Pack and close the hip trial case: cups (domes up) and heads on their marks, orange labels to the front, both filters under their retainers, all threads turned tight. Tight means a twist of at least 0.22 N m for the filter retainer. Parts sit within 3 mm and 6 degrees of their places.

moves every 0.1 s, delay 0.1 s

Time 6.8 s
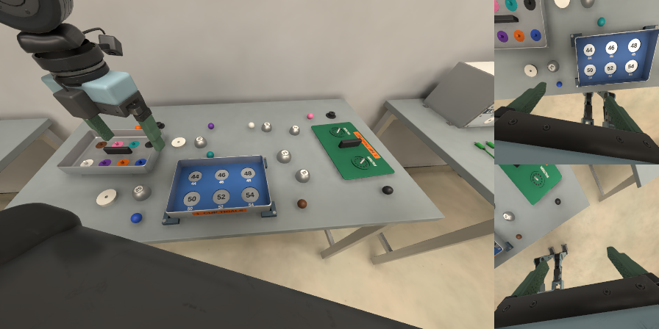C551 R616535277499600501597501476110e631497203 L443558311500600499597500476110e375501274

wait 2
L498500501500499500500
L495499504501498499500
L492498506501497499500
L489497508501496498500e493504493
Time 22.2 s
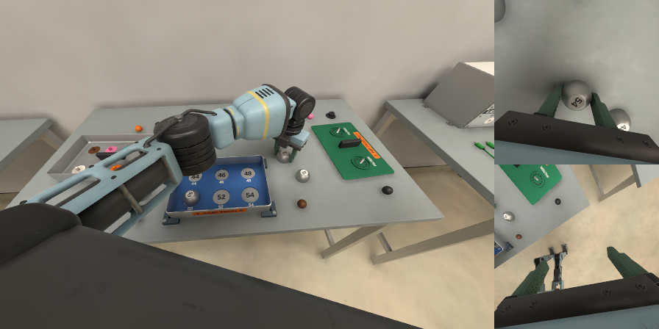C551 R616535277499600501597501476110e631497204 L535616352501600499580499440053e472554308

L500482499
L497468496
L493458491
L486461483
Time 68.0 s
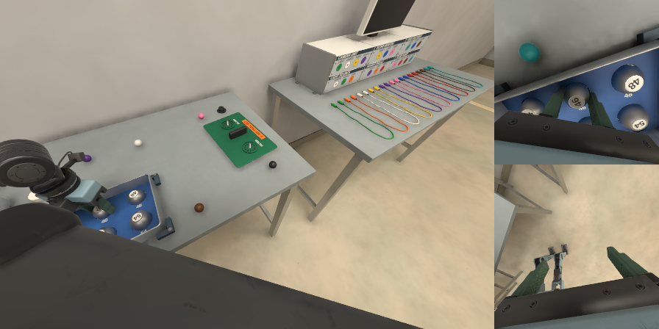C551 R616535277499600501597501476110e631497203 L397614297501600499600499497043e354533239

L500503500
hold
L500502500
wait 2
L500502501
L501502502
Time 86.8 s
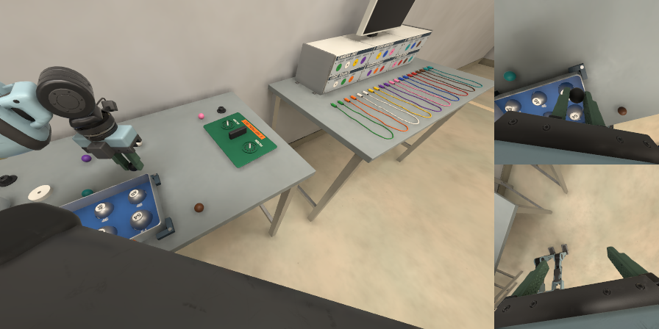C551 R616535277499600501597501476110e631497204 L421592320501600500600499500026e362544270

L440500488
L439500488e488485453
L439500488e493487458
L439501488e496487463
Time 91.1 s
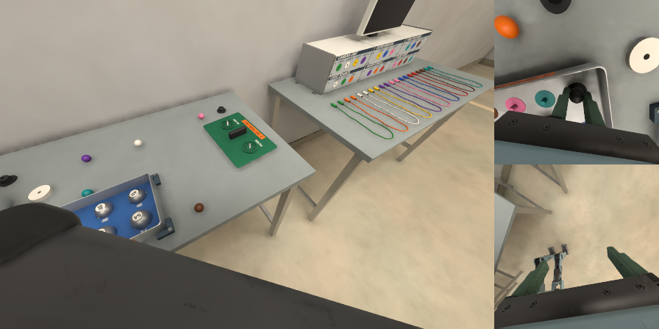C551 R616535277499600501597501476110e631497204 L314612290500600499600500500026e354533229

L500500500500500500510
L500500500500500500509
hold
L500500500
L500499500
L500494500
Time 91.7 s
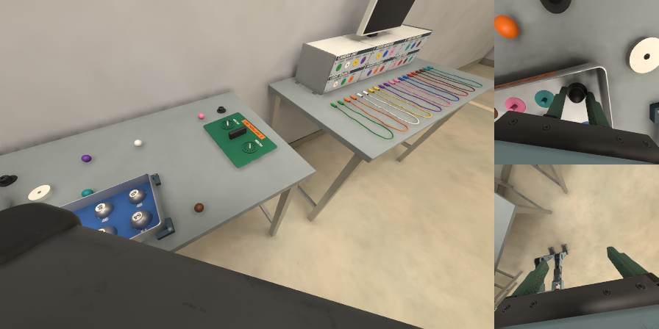C551 R616535277499600501597501476110e631497204 L314612290500600499600500500036e354533229

L500488500
L500479500
L500473500e501497493
L500476499
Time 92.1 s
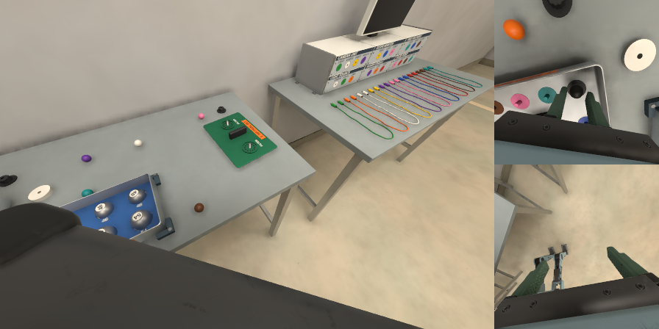C551 R616535277499600501597501476110e631497204 L314609290500600499600500500035e354531228

L500484500
L500493500
L500498500
hold
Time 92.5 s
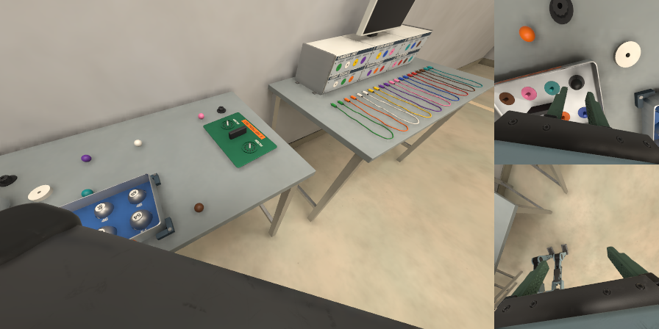C551 R616535277499600501597501476110e631497204 L314599290500600499600500500035e354530226

hold
B504501501
B514504506
B528509512
B541513517
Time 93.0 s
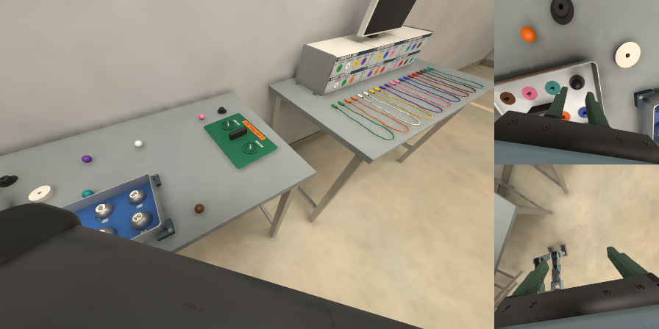C550 R616535278499600501597501476110e631497205 L314599291500600500600500500035e354531227

B551516520
B555517522
B553517521
B546515519
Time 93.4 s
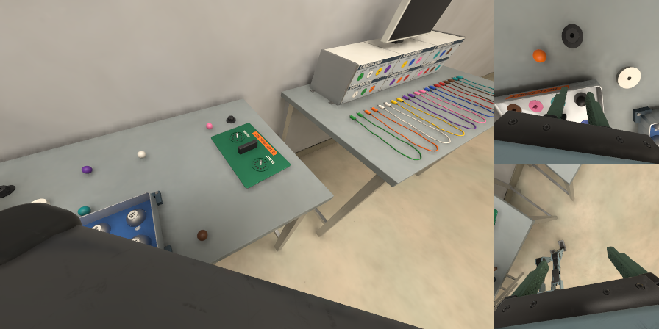C551 R616535277499600500597501476110e631497203 L314599290500600499600500500035e354530226

B536511515
B523507510
hold
hold
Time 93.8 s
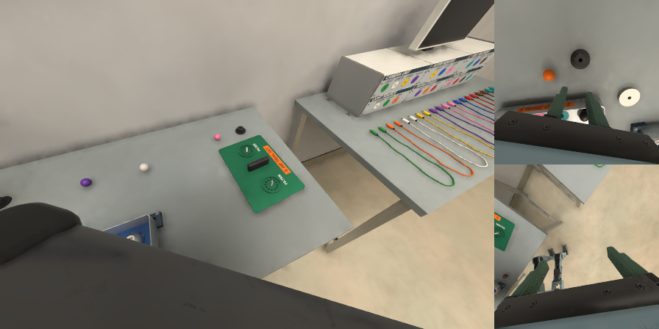C551 R616535277499600500597501476110e631497202 L314600290500600499600500500035e354530225

L501498497 B500500500
L506497503
L514497511
L528497517
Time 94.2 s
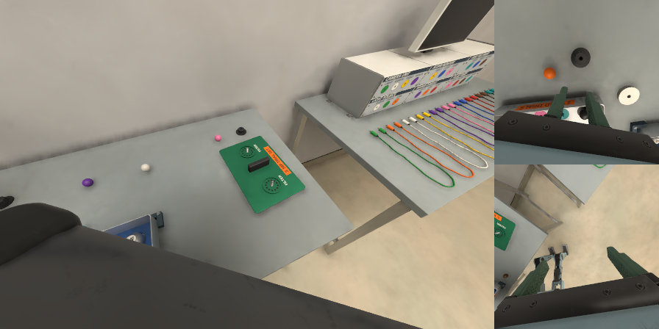C551 R616535277499600501597501476110e631497204 L315599291500600500600500500035e354530226

L542497521
L551499527
L553500530
L555500531
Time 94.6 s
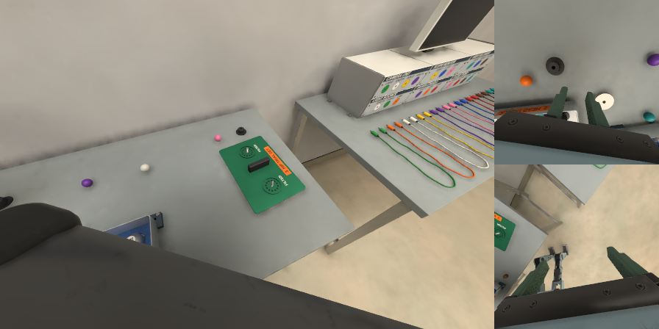C551 R616535277499600501597501476110e631497204 L332598300500600499600500500035e354529228

L555500531e499509523
L554500530e499513525
L554500531
L554500531
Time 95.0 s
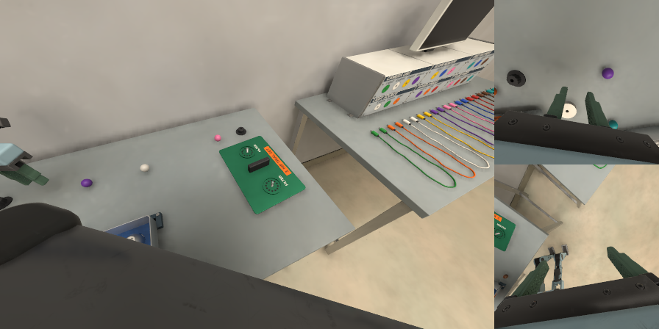C551 R616535278499600501597501476110e631497204 L356598314500600499600500500035e354533237

L555501530500500500503
L555499529
L555499529
L555500531
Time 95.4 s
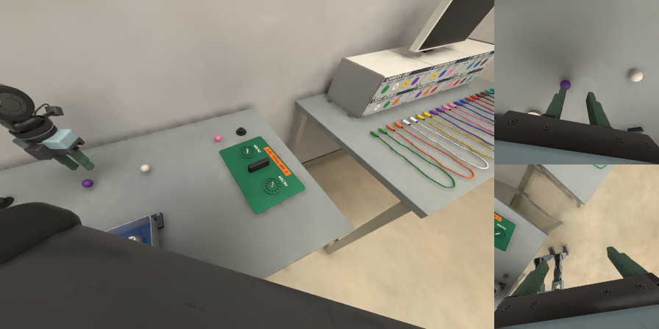C551 R616536278499600500597501476110e631497204 L379599327500600499600500500038e356538254

L554500530
L554500530
L554500530
L554500530
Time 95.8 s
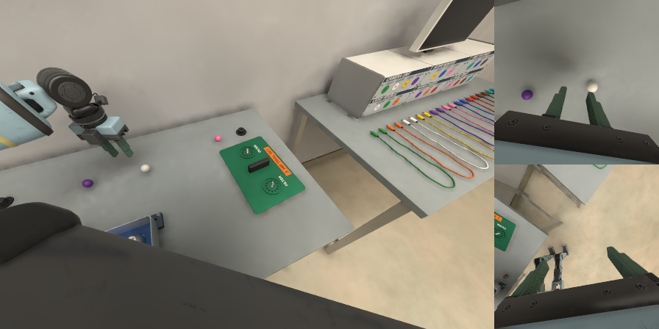C551 R616536278499600500597501476110e631497204 L403599340500600499600500500038e364546274

L555499530
L554499530
L554500530e543504539
L555500530
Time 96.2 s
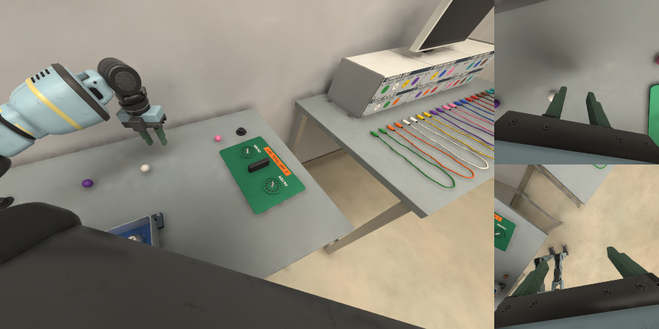C551 R616536278499600500597501476110e631497204 L427598354500600499600500500038e380551293

L555499530
L555499529
L554501529
L552502528
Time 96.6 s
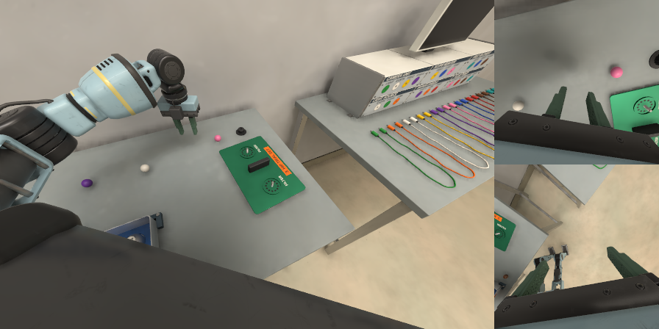C551 R616535277499600501597501476110e631497204 L451598367500600499600500500038e402551308

L545505525
L529510517
L512515508
L501511502
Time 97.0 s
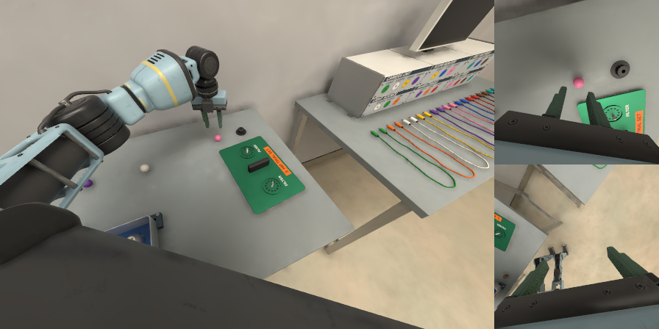C551 R616535277499600500597501476110e630497204 L470600377500600499600500500038e424551315

L499504501
hold
L500500500
L499501499
